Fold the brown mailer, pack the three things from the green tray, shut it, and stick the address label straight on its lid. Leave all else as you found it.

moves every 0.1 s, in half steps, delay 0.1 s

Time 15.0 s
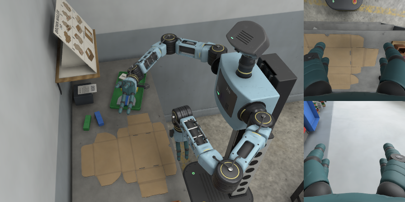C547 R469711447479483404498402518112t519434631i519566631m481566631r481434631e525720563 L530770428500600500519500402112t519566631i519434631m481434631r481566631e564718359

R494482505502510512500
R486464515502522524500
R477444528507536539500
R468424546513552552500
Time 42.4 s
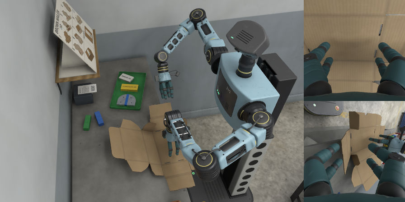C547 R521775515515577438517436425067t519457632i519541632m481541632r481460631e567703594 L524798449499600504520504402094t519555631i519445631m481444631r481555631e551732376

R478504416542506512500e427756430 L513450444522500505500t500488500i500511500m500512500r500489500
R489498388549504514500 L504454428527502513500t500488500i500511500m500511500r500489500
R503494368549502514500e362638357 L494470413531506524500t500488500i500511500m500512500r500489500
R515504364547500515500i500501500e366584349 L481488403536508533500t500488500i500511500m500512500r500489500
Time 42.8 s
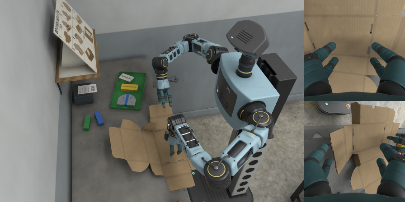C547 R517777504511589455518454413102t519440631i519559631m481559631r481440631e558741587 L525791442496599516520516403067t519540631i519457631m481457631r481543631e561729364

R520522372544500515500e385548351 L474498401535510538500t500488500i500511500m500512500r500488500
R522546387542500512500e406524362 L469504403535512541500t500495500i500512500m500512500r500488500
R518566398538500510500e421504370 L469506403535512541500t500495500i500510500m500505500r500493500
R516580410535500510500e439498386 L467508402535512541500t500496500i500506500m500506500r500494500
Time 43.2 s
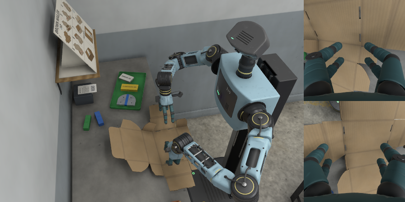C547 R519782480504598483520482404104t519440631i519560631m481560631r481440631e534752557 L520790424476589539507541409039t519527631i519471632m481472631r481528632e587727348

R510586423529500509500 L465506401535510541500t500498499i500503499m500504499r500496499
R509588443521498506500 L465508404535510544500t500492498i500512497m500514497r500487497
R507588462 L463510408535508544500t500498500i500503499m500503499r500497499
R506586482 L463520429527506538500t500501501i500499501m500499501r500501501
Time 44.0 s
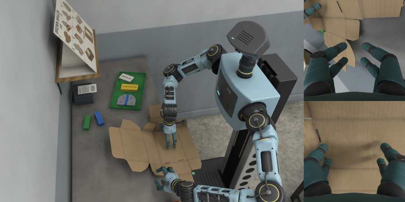C547 R521808466500600501521501402104t519440631i519560631m481560631r481440631e532758542 L507796402454559566479565427030t519523631i519477631m481477631r481522631e598731346

R501522502 L468556533
R501514502 L477544528
L486526517
hold
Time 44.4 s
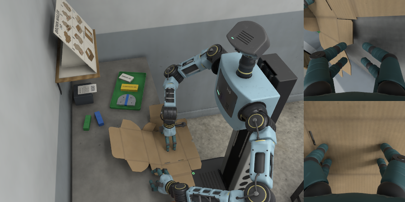C547 R521811466500600500521500402104t519440631i519560631m481560631r481440631e532758542 L502804406453558566479566428030t519523631i519477631m481477631r481523631e593736349

hold
Rm500501500r500501500
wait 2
Rt500501501r500501501
L498498504
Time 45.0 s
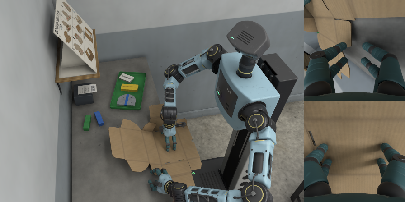C547 R521811466500600500521500402104t519440631i519560631m481560631r481440631e532758542 L501805407453558566479565427030t519523631i519477631m481477631r481523631e592737349

hold
hold
hold
L500498506
L497500521
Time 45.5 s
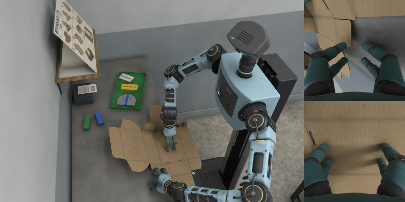C547 R521811466500600500521500402104t519440631i519560631m481560631r481440631e532758542 L501805407453559566479565427030t519523631i519477631m481477631r481523631e591737349

Rt500501500 L494500536e481502506
L492502549e472502508
Rm500501500 L492500552e472500508
Rr500502500 L504488539e487490500
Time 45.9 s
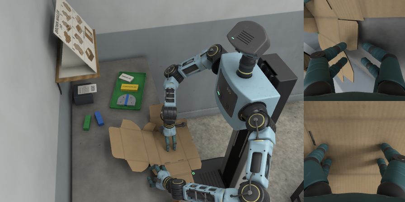C547 R521811466500600500521500402104t519440631i519560631m481560631r481440631e532758542 L500805413453559566479565427030t519523631i519477631m481477631r481523631e589738350

L518472524
L529456515
L533450520
L530450529
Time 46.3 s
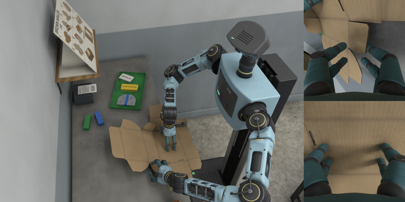C547 R521811466500600500521500402104t519440631i519560631m481560631r481440631e532758542 L503801417453559566479565427031t519524631i519477631m481477631r481523631e589735349

L527452540
L520458551t500498499
L515466558
L508476564e468486506
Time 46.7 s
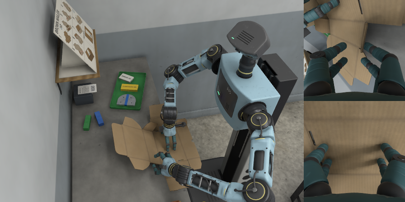C547 R521811466500600500521500402104t519440631i519560631m481560631r481440631e532758542 L507793424453559566479565427031t519524631i519477631m481477631r481523631e590729348

L502486567t500498500e457488511
Rm500501499 L495498568t500497500e448492516
L491508566
L485518560
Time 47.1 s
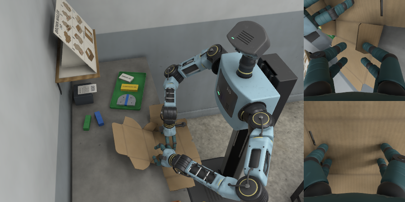C547 R521811466500600500521500402104t519440631i519560631m481560631r481440631e532758542 L506792435453559566479565427030t519523631i519477631m481477631r481523631e582728350

Rr500501501 L480524551
Rm500501500 L477530541
L475532532
L477532522t500501500
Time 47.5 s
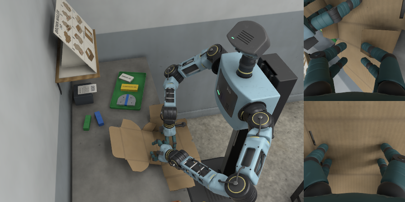C547 R521811466500600500521500402104t519440631i519560631m481560631r481440631e532758542 L503796441453559566479565427028t519521631i519477631m481477631r481523631e577731353

L480528514
L487520509
L497508503
L514482488t499501500
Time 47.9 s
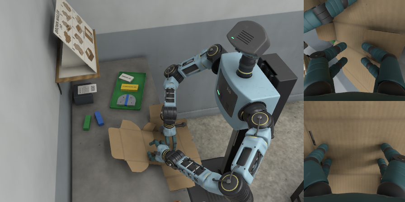C547 R521811466500600500521500402104t519440631i519560631m481560631r481440631e532758542 L500800444453559566479565427029t519522631i519477631m481477631r481523631e573734357

Rm500501501 L532456473t499502500
L540446448
L544452428
Rr500501500 L552466416t501501500
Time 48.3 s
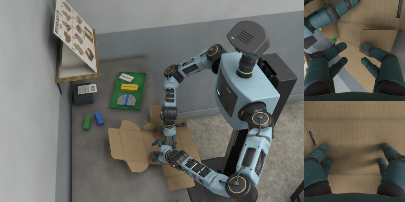C547 R521811466500600500521500402104t519440631i519560631m481561632r481440631e532758542 L505794438453559566479565427030t518523631i519477631m481477631r481523631e577731353

Ri500499500 L565480413502500499500t501500500
L584492429504500489500
Rm500500499 L601504448506502476500
L614512471508502467500
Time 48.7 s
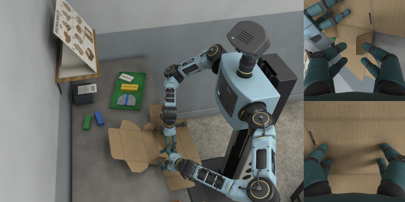C547 R521811466500600500521500402104t519440631i519560631m481560632r481440631e532758542 L516791425454559566481566427031t519524631i519477631m481477631r481523631e593726346

L620518484509502461500
L627520492510502460500
L628522493509502458500
Rr500502500 L625524496509502458500
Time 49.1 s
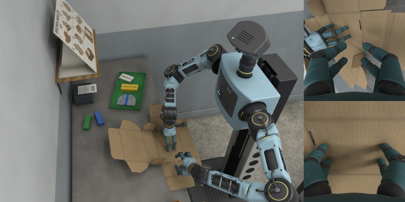C547 R521811466500600500521500402104t519440631i519560631m481560631r481440631e532758542 L535794421467564569495572431031t519524631i519477631m481477631r481523631e607723345

L617528495507502459500
L595542498508500467500
L571556500506500476500
L544570505504500486500
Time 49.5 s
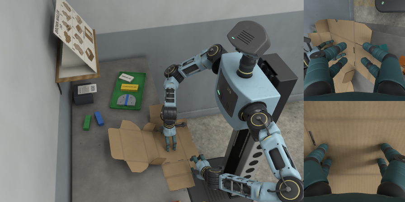C547 R521811466500600500521500402104t519440631i519560631m481560631r481440631e532758542 L555801420482566573512575435031t519524631i519477631m481477631r481523631e616721345

Ri500500501 L523574512
L508564522
Rr500501501 L499548530
Rt500502500 L494528539e452522502
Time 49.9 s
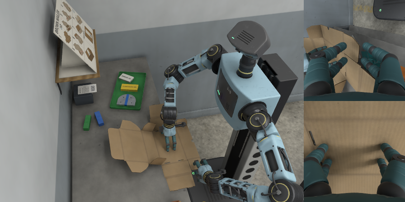C547 R521811466500600500521500402104t519440631i519560631m481560631r481440631e532758542 L557812423484566573514575435031t519524631i519477631m481477631r481523631e610725345

L492514543e454516502
Rm500500501 L493504535e467510502
Rt500501501
Ri500499500
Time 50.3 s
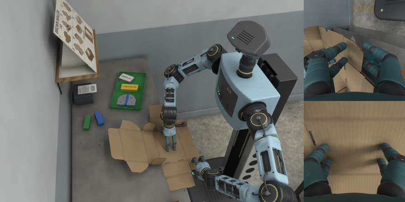C547 R521811466500600500521500402104t519440631i519560631m481561631r481440631e532758542 L556814428484566573514575435031t519524631i519477631m481477631r481523631e604728345

Rm500499500
hold
Rr500502501
L500490500
L503472497
